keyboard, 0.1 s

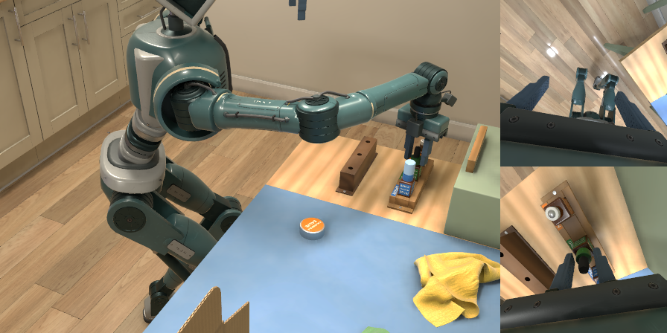R 402 801 1263, 0 100 0, 73 0 -68, 31. L 132 586 1711, 0 100 0, 15 0 -99, 110. Base. Camera 1687, 0 55 84, 100 0 0

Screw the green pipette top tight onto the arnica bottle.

R> z7
